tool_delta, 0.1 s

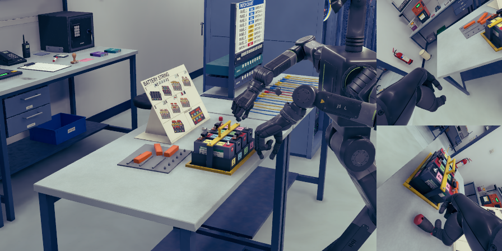R 233 704 2202, -25 95 17, -59 -1 -81, 7, tips 17 31 107, 18 63 108, 7 44 74, -10 40 66, -21 39 59. L 244 591 1500, 0 100 0, 99 0 -12, 6, tips 16 -32 124, 16 -62 126, 6 -43 74, -10 -40 66, -22 -39 59. Base. Camera 792, 0 31 95, 100 0 0

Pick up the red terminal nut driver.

R501491519500500500499t500500500i500499500m500500500r500500500l500500500 L500500500500500500501t500500500i500500500m500500500l500500499 B500500500
